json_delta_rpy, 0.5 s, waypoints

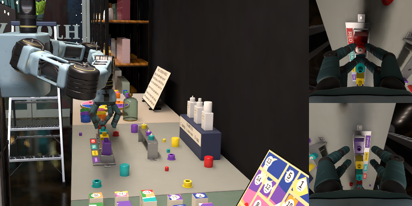R 331 -149 150, 0 0 -100, -100 -2 0, 48, tips 19 -32 131, 19 32 131, -19 32 131, -19 -32 131. L 334 98 98, -2 -2 -100, 100 1 -2, 16, tips 19 16 130, 19 -17 130, -19 -5 131, -19 5 131. Base. Camera 238 -1669 523, 18 97 -19, 98 -18 2

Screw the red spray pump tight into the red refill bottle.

{"right": {"thumb": {"thumb_x": 0.0, "thumb_y": -0.9, "thumb_z": 0.0}, "index": {"index_x": 0.0, "index_y": 0.3, "index_z": 0.0}, "middle": {"middle_x": 0.0, "middle_y": 0.3, "middle_z": 0.0}, "ring": {"ring_x": 0.0, "ring_y": -0.4, "ring_z": 0.0}}, "left": {"position": {"x": -15.7, "y": 9.9, "z": -0.8}, "rotation": {"roll": -0.4, "pitch": 0.3, "yaw": -72.0}, "grip": 0.01, "thumb": {"thumb_x": 0.0, "thumb_y": -9.9, "thumb_z": -3.0}, "index": {"index_x": 0.0, "index_y": 16.5, "index_z": -6.5}, "middle": {"middle_x": 0.0, "middle_y": 18.5, "middle_z": -10.0}, "ring": {"ring_x": 0.0, "ring_y": -18.0, "ring_z": -9.0}}, "base": {"forward": -0.2, "left": 0.0, "turn_left": 0.0}}
